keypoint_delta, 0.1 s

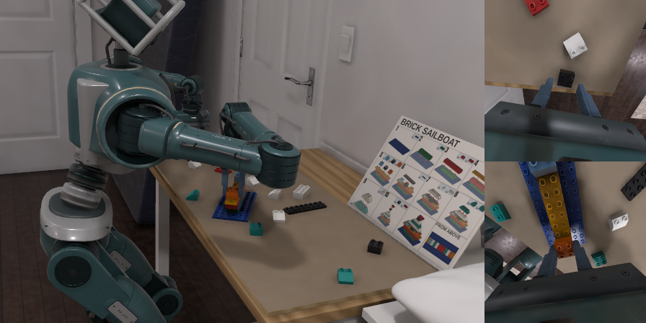R 5 567 1379, 0 100 1, 99 0 -15, 31. L -140 590 1812, 0 100 1, -96 1 -26, 46. Base. Camera 650, 2 33 94, 100 -5 0

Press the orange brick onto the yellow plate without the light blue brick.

R500502499509501498490501501 L500500500
